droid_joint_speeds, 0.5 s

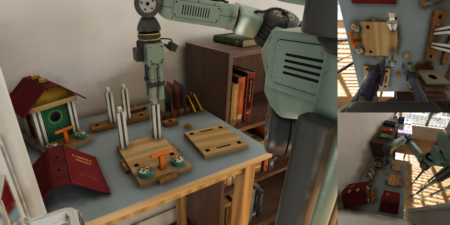R joints 44 109 -71 109 114 -101 -20, 640 107 176, 0 0 -100, 100 0 0, 42. Torso joints 595. Base. Camera -29 385 432, 82 -40 -41, -46 -89 -4

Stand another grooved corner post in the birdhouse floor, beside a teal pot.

[-0.45, 0.05, -0.20, -0.87, -0.17, -0.13, -0.45, 0.65, -0.001, 0.000, 0.000, 0.000]
